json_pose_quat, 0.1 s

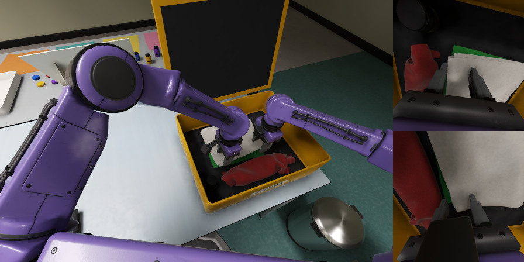R 509 -208 47, 0 0 -100, 90 43 0, 46. L 438 -66 50, 0 0 -100, 90 43 0, 46. Base. Head 6 54. Camera 122 7 643, 58 6 -81, 10 -100 0
{"right": {"position": [0.509, -0.208, 0.047], "rotation": [0.001, 0.532, 0.847, 0.001], "gripper": 0.046}, "left": {"position": [0.438, -0.066, 0.050], "rotation": [0.002, 0.532, 0.846, 0.000], "gripper": 0.046}, "base": [0.000, 0.000, 0.000], "head": [0.100, 0.950]}

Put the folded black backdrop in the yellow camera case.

{"right": {"position": [0.508, -0.208, 0.048]}, "left": {"position": [0.438, -0.067, 0.050]}}
